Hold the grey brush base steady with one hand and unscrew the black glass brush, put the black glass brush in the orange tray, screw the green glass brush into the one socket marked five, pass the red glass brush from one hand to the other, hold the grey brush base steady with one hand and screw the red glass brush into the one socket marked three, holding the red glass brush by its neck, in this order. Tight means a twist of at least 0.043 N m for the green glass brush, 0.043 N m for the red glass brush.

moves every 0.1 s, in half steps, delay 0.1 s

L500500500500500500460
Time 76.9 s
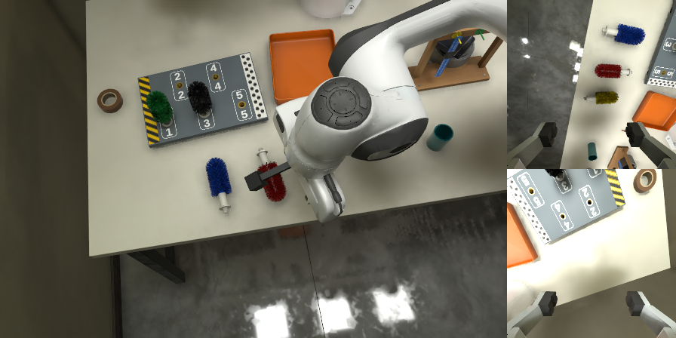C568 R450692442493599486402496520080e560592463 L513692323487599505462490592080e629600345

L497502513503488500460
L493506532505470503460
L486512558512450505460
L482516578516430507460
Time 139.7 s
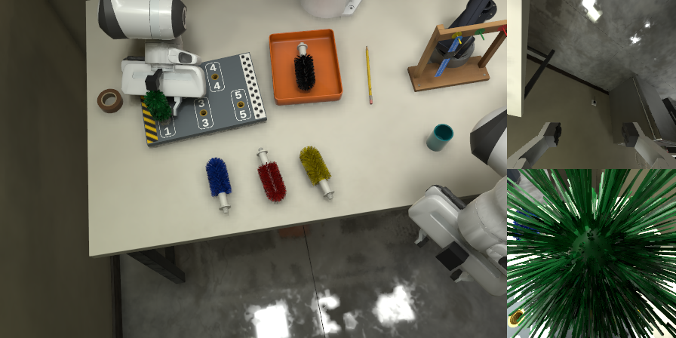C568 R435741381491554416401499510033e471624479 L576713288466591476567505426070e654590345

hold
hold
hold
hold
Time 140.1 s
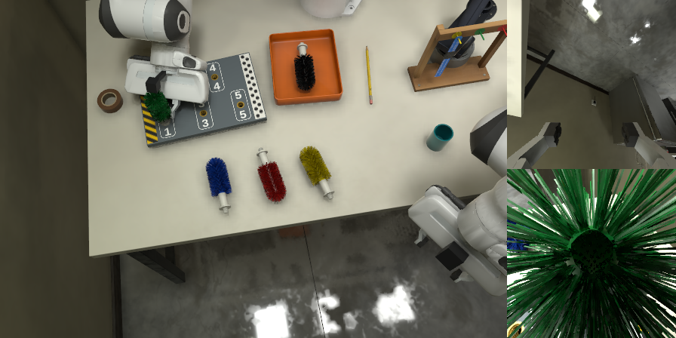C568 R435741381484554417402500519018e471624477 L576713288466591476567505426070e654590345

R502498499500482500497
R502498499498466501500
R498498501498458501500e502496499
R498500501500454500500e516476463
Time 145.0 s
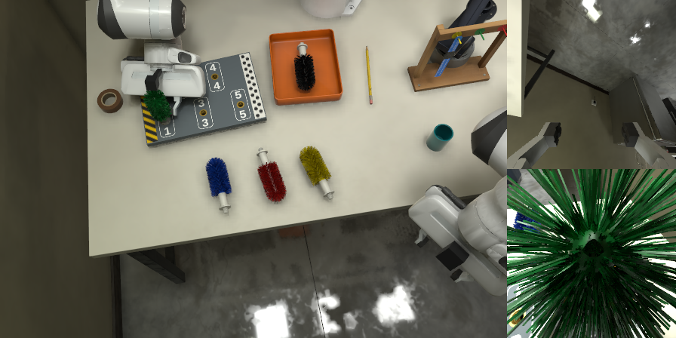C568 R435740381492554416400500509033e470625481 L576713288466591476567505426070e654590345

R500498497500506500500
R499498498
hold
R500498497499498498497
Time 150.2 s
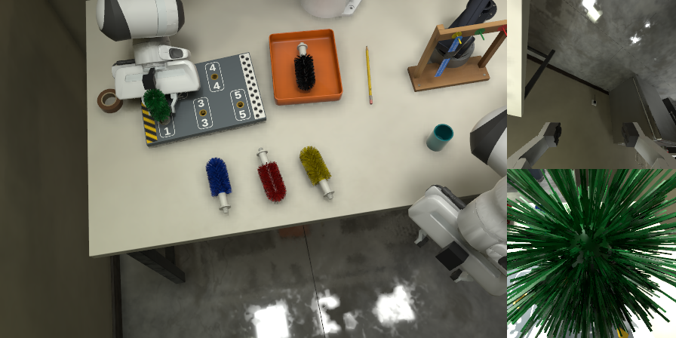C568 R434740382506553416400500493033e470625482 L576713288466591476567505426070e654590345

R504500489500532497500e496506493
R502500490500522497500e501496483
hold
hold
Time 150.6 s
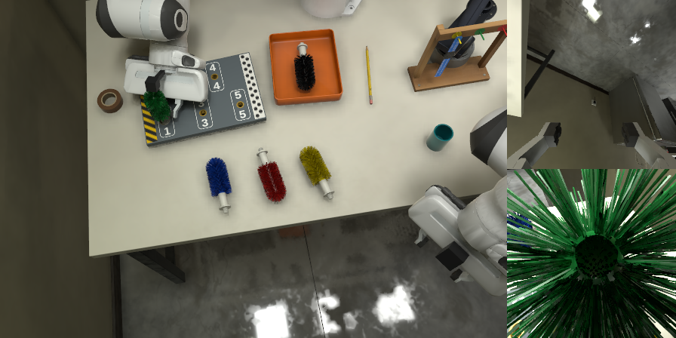C568 R435740380485554417402500518033e469627482 L576713288466591476567505426070e654590345

R500500500
R500500500500500500500
Re505492491
Re512480477
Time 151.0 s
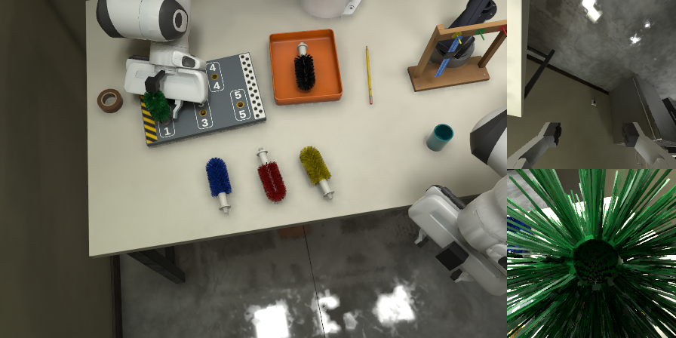C568 R435740380485554417402500518033e469627482 L576713288466591476567505426070e654590345

Re514476470
hold
hold
hold
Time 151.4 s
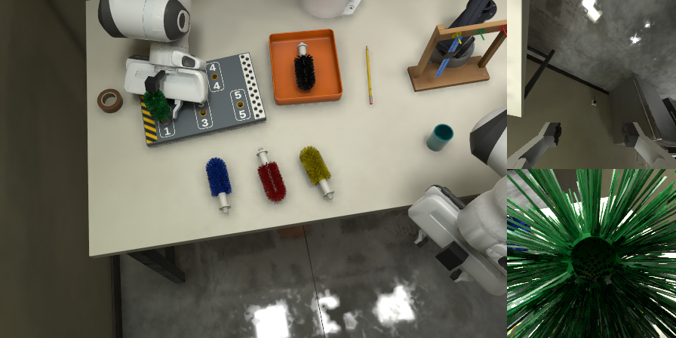C568 R435740380485554417402500518033e471624478 L576713288466591476567505426070e654590345

R502500499500500500482
hold
hold
hold
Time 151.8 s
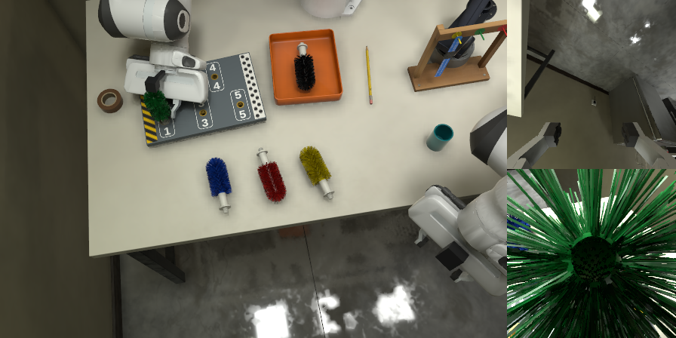C568 R435740380485554417402500518018e471624478 L576713288466591476567505426070e654590345

hold
R502498499500488500500
R502498499501470502497
R500498500501458502497e503496497
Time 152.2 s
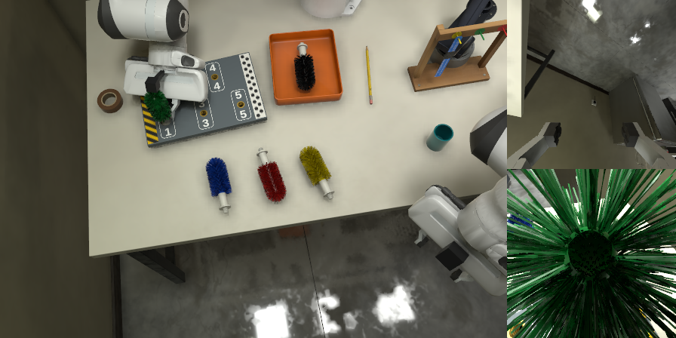C568 R435740380491553416401501511018e470624479 L576713288466591476567505426070e654590345

R500500500500454503500e516476466
R500500500500450503500e517476452
R497498503501444502500 L500500500
R497498503503440503500
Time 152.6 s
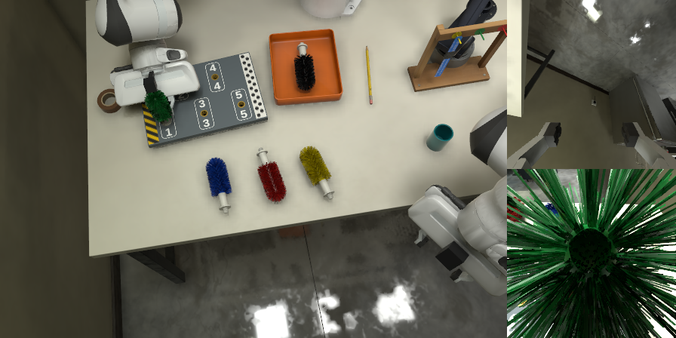C568 R435740380523553418404501474017e472622474 L576713288466591476567505426070e654590345

R494498502500438503500
R494498500500438503500
R496498498500438503500
R496498495500438503500
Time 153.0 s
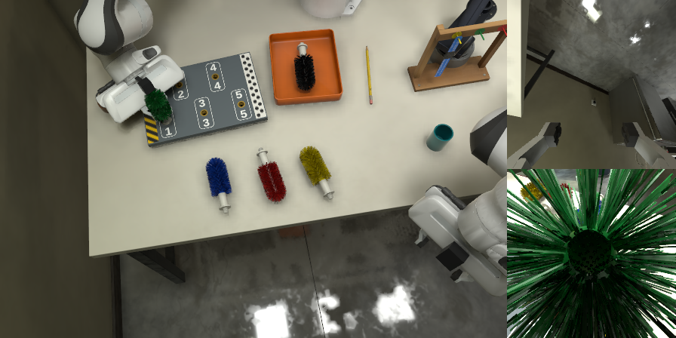C568 R435740380558554439427501432017e470627468 L576713288466591476567505426070e654590345

R496498495498438501500
R496498495498438501500
R497498497500438503500
R498498494498438501500
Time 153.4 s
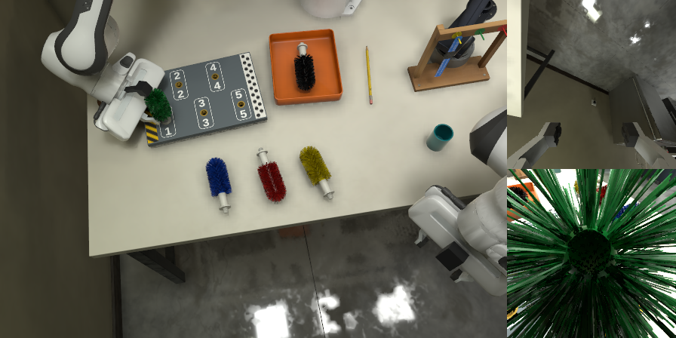C568 R435740380580554473468501405017e465638459 L576713288467591476567505426070e654590345

R498498494498438501500
R499498493498438501500
R501498492498436501500
R501498492498440501500
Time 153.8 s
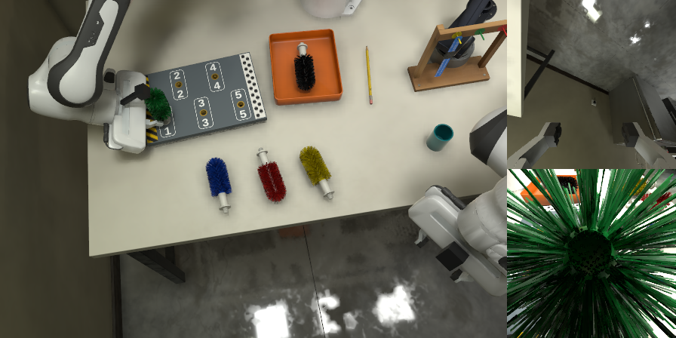C568 R434740380583554513515501401017e465653446 L576713288467591476567505426070e654590345

R501498492498452501500
R499498496498466501516
R500498494497482500500
L500498500
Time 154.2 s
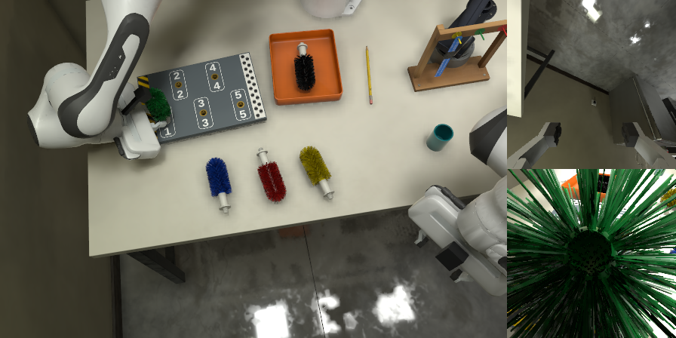C568 R434740380575554539545501411022e470666433 L576713288467591476567505426070e654590345

hold
R502500499500500500500
hold
L500500500
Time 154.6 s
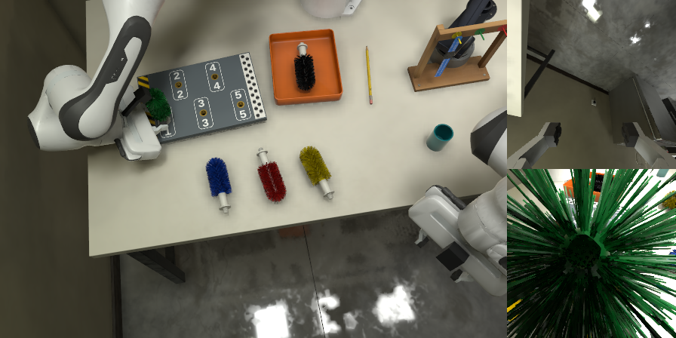C568 R434740379575554539546500411033e471667432 L576713288466591476567505426070e654590345

hold
hold
R496500498500514500500
R490500498500534500500
R486500502500554500500
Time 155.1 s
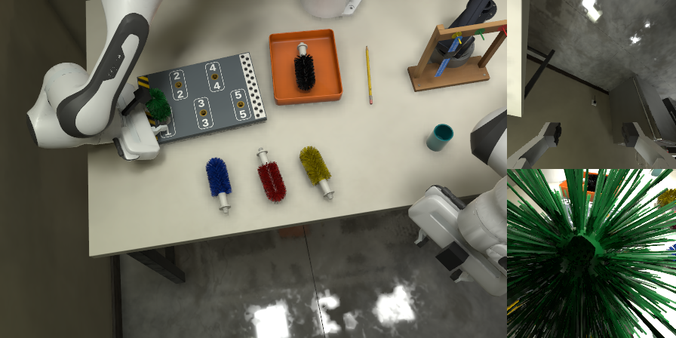C568 R434740379577554533539500408033e471666433 L576713288466591476567505426070e654590345

R491500502498566501500 L500500500
R494498505498574501500e473406596
R497496505497576500500
R499498508497578500500
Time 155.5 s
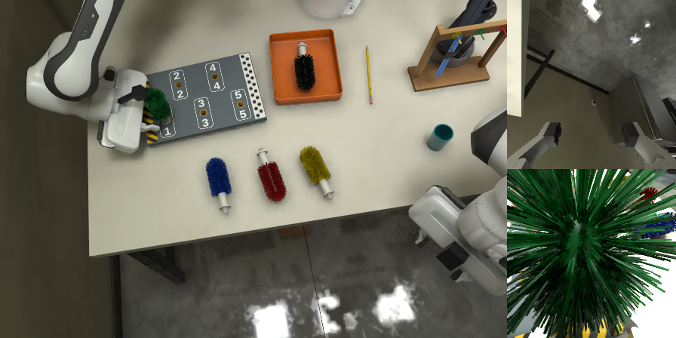C568 R433740380584554493491501400033e465652448 L576713288466591476567505426070e654590345

R502498506497578503500
R501498507500576503500
R502496506498576501500
R504498507498576501500
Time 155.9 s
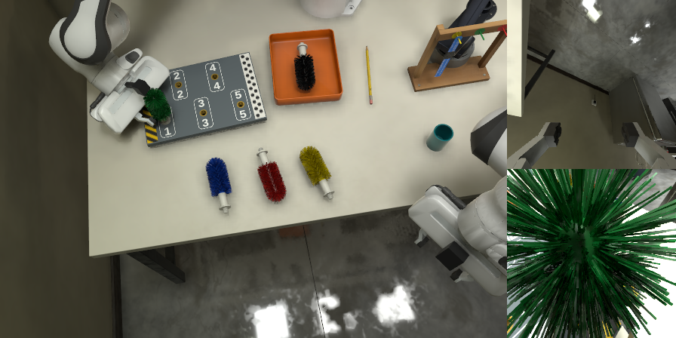C568 R433740380567554449439500421033e466634463 L576713288466591476567505426070e654590345

R504500507500576500500
R505500503500576500500e521462540
R507500505501574502500e512478539
R507502502501562502500e501496536
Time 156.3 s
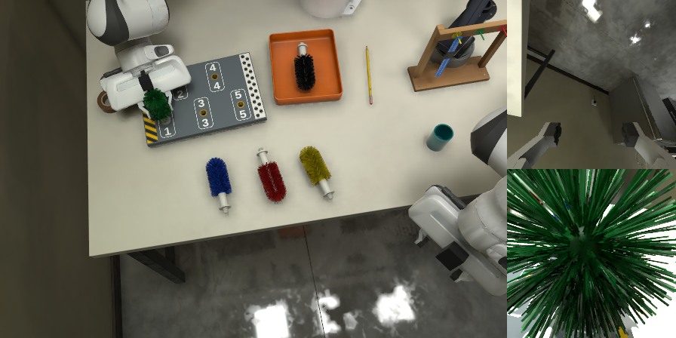C568 R434740382527553420405500468033e471623473 L576713288466591476567505426070e654590345

R506502498500550500500e491512533
R505502496500544500500e486520527
R502500493502538499500e492512509
R502500490500532497482e499502490
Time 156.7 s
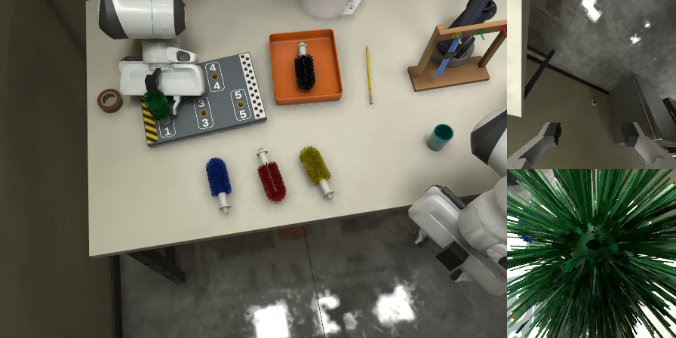C568 R435740381494554416400499506033e470624480 L576713288466591476567505426070e654590345

R501500492499518498500e501498489
R500500497499506498500e500500497
hold
hold
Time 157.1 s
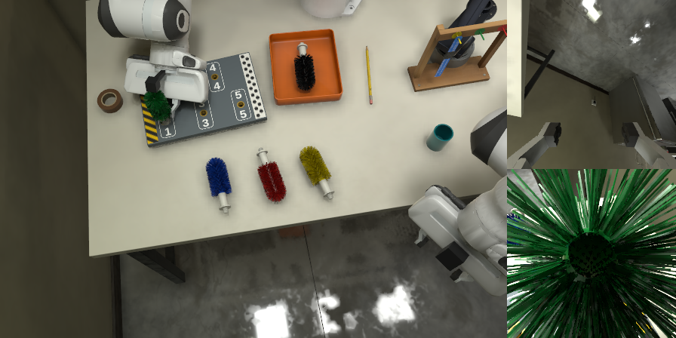C568 R435740380485554417402500518019e470624479 L576713288466591476567505426070e654590345

hold
R502498499500482500500
R502498499501466502500
R498500501500458503500e503494497
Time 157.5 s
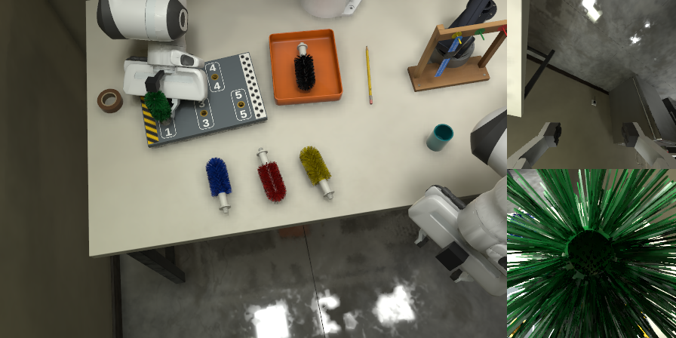C568 R435740380493553416400501509018e470625480 L576713288466591476567505426070e654590345

R500500500500454503497e517472465
R498498501501452502500e518474453
R497498503501446502500
R496498501501440504500
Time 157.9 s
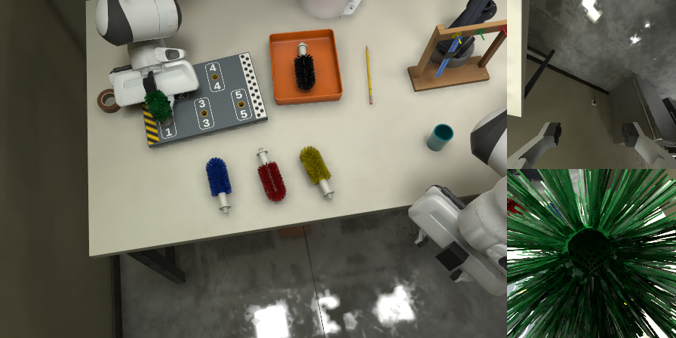C568 R435740380524553419404501472017e471623475 L576713288466591476567505426070e654590345

R496498501500438503500
R494498500500438503500
R496498498500438503500
R496498498498438501500
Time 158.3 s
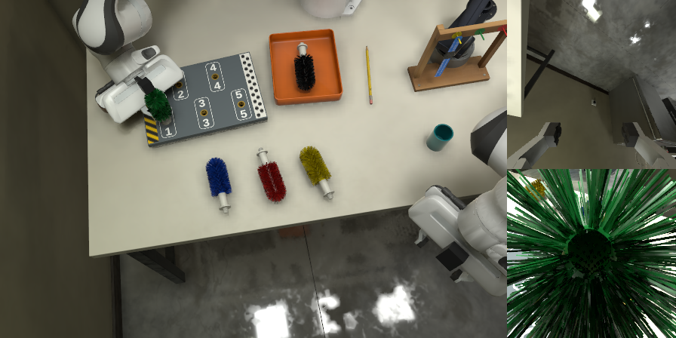C568 R435740380559554440428501430017e469627469 L576713288466591476567505426070e654590345

R496498495498438501500
R496498495498438501500
R498498494497438503500
R499498496498438501500
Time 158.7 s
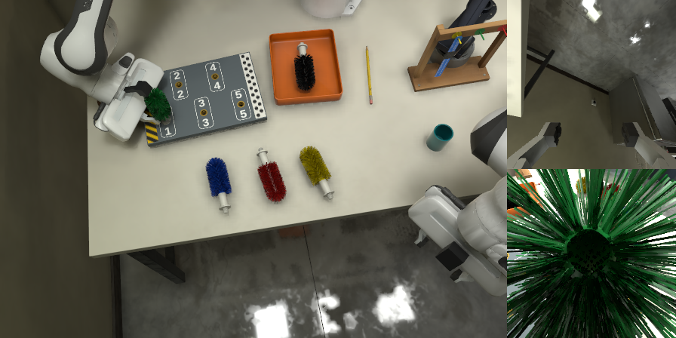C568 R434740381580554474469501405017e465639459 L576713288467591476567505426070e654590345

R499498493498438501500
R499498493498438501500
R499498493497436500500
R502498493497440500500
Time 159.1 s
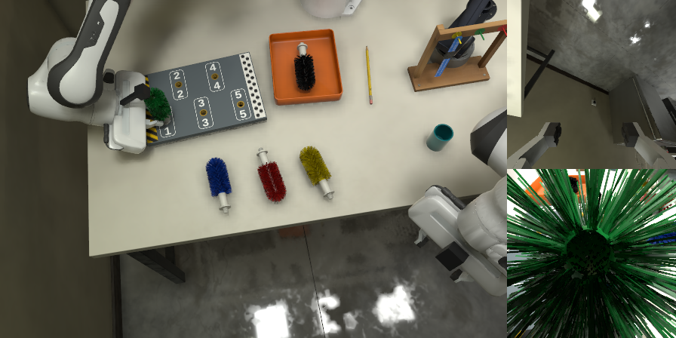C568 R434740380583554514516501401017e465654446 L576713288467591476567505426070e654590345

R502498493498452501500
R502498493498468501516
R500498494499484498500
hold
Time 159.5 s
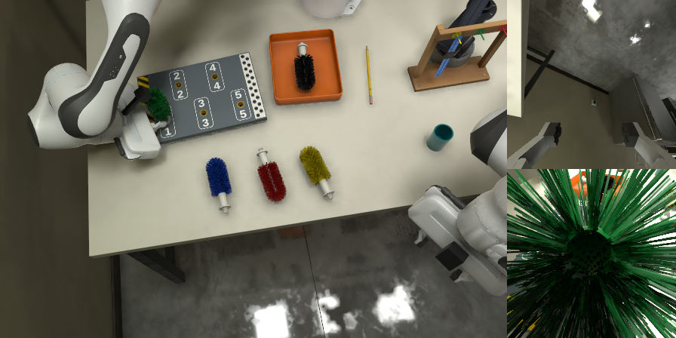C568 R434740380575554539546501411024e470666433 L576713288466591476567505426070e654590345

hold
R500500500498500501500
hold
hold
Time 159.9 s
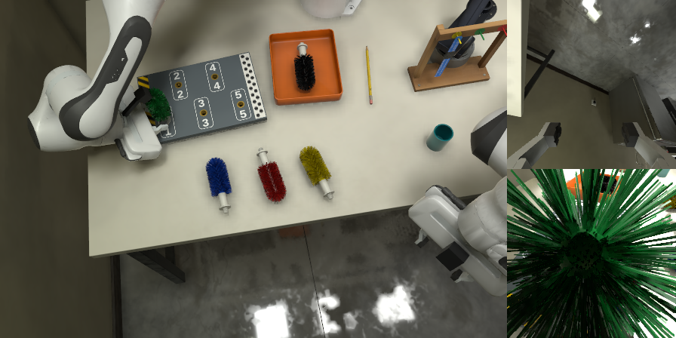C568 R434740379574554539547500412033e471667432 L576713288466591476567505426070e654590345

R502502499
hold
hold
R496500498500516500500
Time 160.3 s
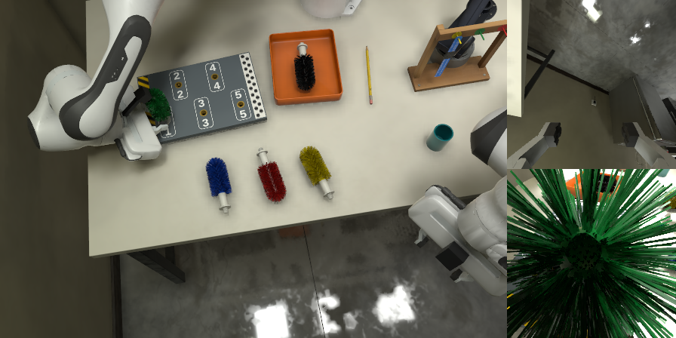C568 R434740379574554539547500412033e471667432 L576713288466591476567505426070e654590345

R490500498500534500500
R487500503500554500500
R491498502497566500500e464424588 L500500500
R491498508497574500500
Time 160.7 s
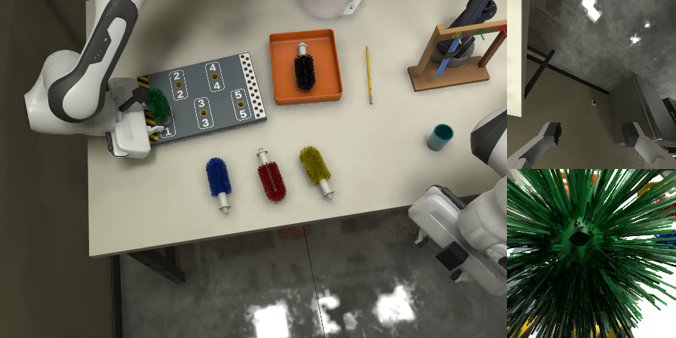C568 R433740379583554516519501402033e467662439 L576713288466591476567505426070e654590345

R497498505498576501500
R500496506498578501500
R499496508498578501500 L500500500
R501498510498578501500
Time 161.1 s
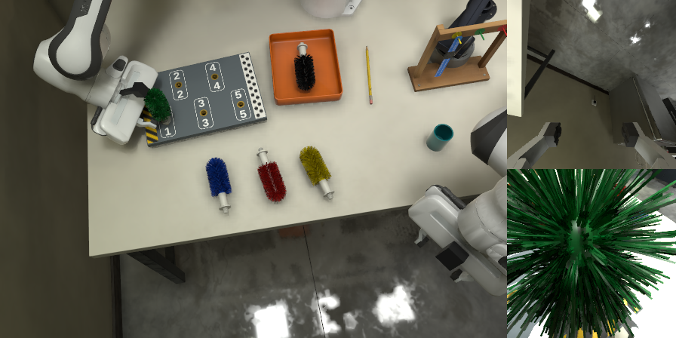C568 R433740380579554469464500407033e464643458 L576713288466591476567505426070e654590345

R504498507498576501500
R504498507498576501500
R504500505500576500500
R504500505500576500500e520464543
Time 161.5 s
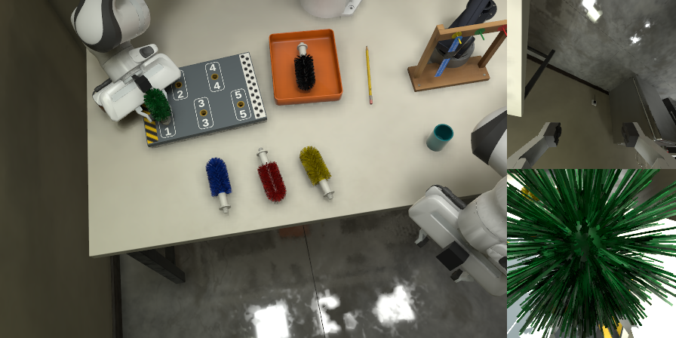C568 R433740381549553431419500442033e469628470 L576713288466591476567505426070e654590345

R507500505501574502500e510480544
R507502505501562502500e501498538
R506502498500548500500e488518536
R503502495502542499500e483528533
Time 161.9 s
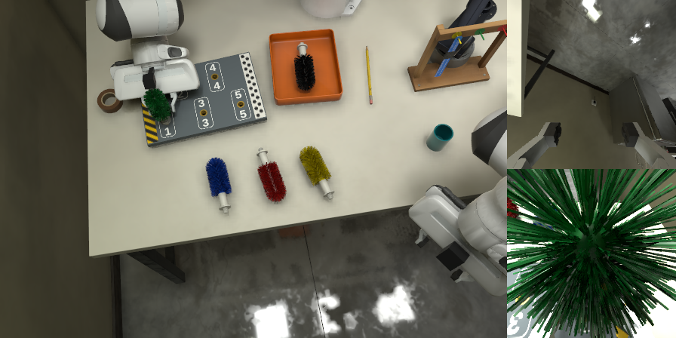C568 R434740382509553416401499489033e471623479 L576713288466591476567505426070e654590345

R505500493500536497500
R505500491499532498500
R501500492500522500500e501496486
Re499502496
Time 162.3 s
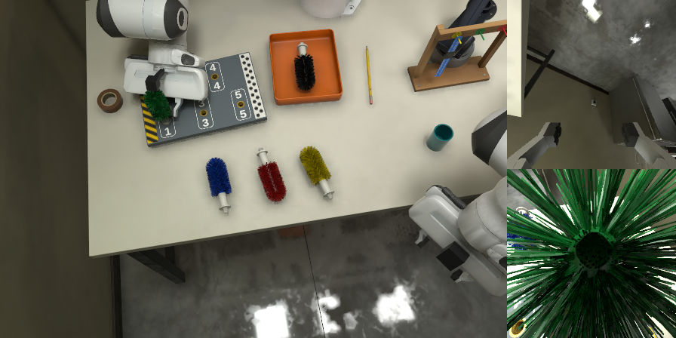C568 R435740380486554417401499516033e469626482 L576713288466591476567505426070e654590345

hold
L500500500
hold
Re495510509
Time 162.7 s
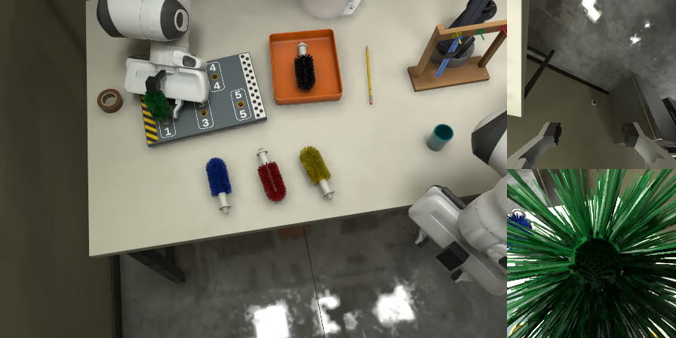C568 R435740380485554417402500518033e469626481 L576713288466591476567505426070e654590345

Re488522523
R498502501e486528527
Re491520518
hold
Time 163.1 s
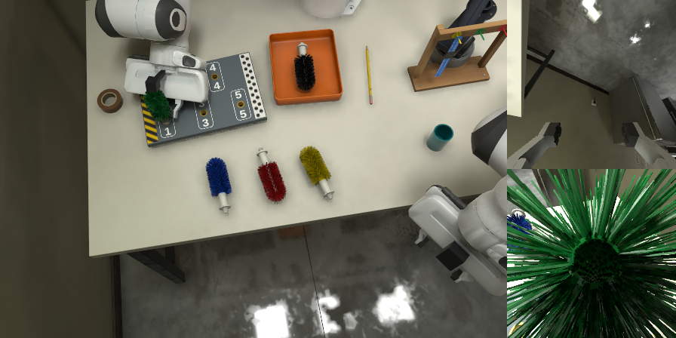C568 R435740380485554417402500518033e467630485 L576713288466591476567505426070e654590345

hold
R502500499499500498482
hold
R500500500500500500500
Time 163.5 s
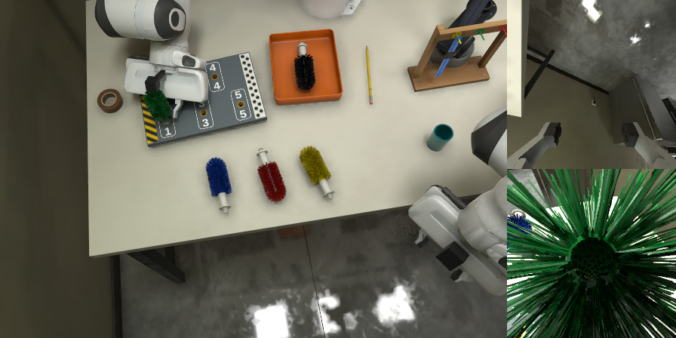C568 R435740380485554417402500518033e467631486 L576713288466591476567505426070e654590345

hold
hold
R502498499500492500500
R503498497500482500497
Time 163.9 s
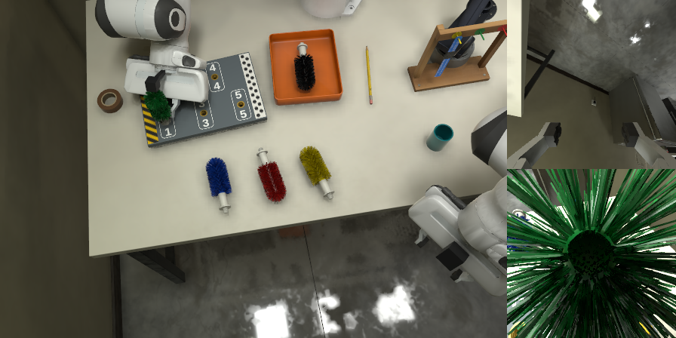C568 R435740380486554417401500517018e467631486 L576713288466591476567505426070e654590345

R502496499500478500500
R499496498501474502500
R498496501500472503500
R497498503500470503500e522442455
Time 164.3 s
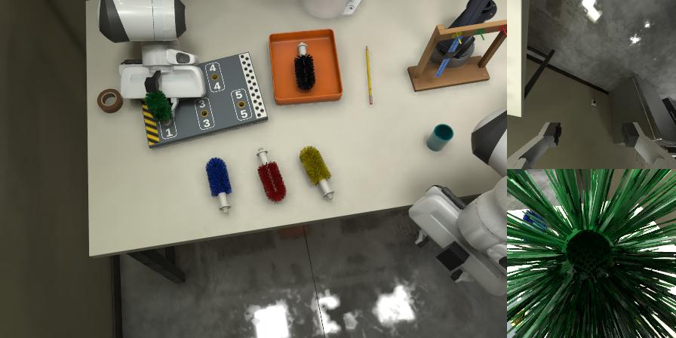C568 R436740380502553415400501498017e465636491 L576713288466591476567505426070e654590345

R497500505501468502500
R498498504501458502500
R497498503500446503500
R496498501500440503500 L500500500
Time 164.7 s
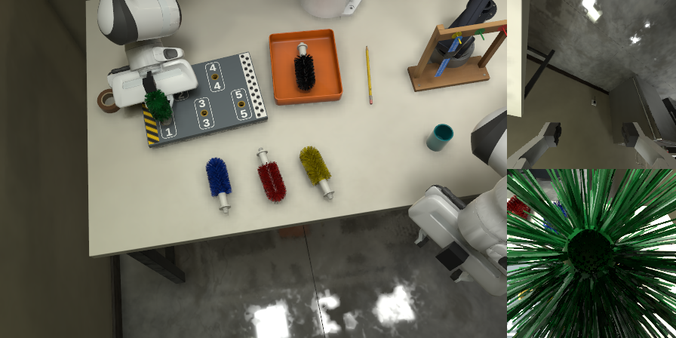C568 R435740380527553420405501468017e469627482 L576713288466591476567505426070e654590345

R496498501500438500500
R497498500498438501500
R497498497498438501500
R497498497498438501500
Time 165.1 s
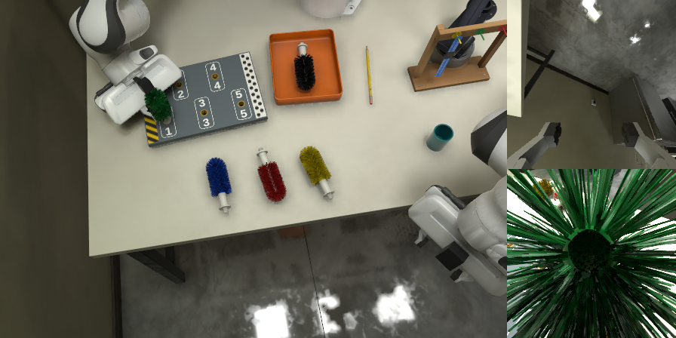C568 R435740381562553442431501427017e467630473 L576713288467591476567505426070e654590345

R496498495498438501500
R498498494498438501500
R498498494498438501500
R499498493497438500500
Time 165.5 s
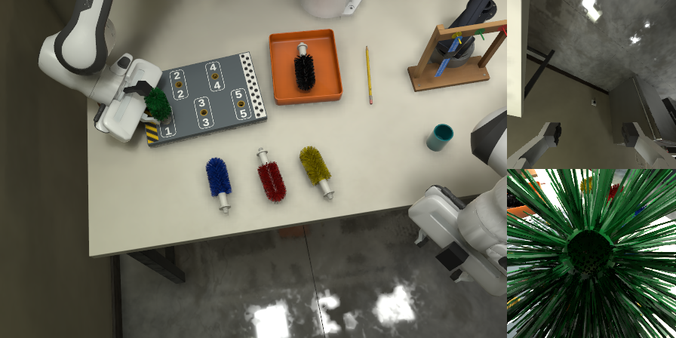C568 R435740380581554478473501404017e463642462 L576713288467591476567505426070e654590345

R500498494497438500500
R500498494497438500500
R501498492497436500500
R501498492499444498500
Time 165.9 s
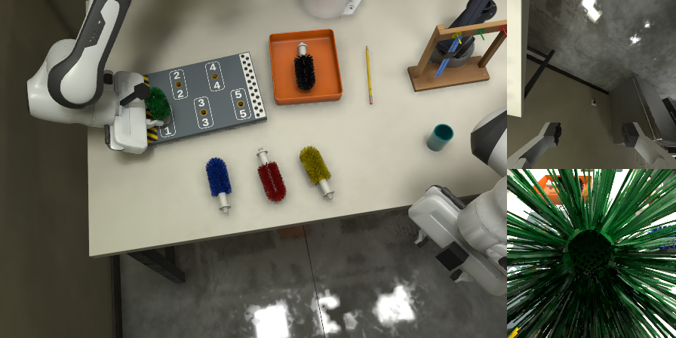C568 R434740380583554517520500402017e464656446 L576713288467591476567505426070e654590345

R502498493499458498516
R502498496497474500500
hold
hold
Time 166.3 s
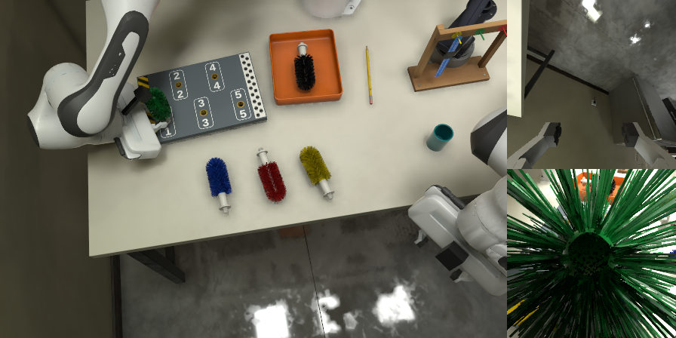C568 R435739380575554539546500411031e470667434 L576713288466591476567505426070e654590345

hold
hold
R493502498500516500500
R490502498500534500500
R487500503500552500500e464454572
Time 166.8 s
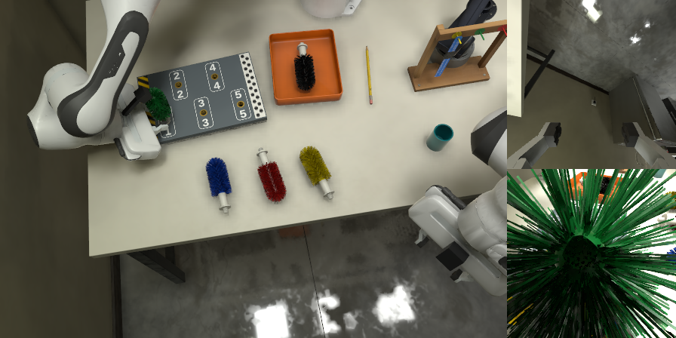C568 R434739379577554535542500409033e470667435 L576713288466591476567505426070e654590345

R490498501498566501500
R491498505498574501500
R498498504497576500500
R499498508497578500500
